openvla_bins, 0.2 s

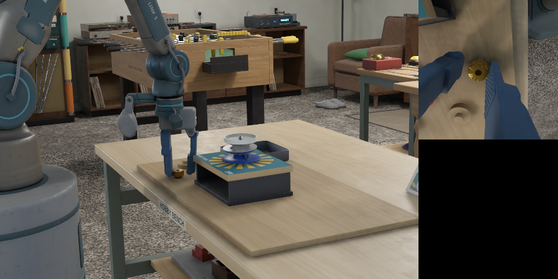R -87 73 1637, 3 98 21, -100 2 6, 34. Camera 460, -4 -97 -22

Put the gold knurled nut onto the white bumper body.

128 129 128 128 128 128 96
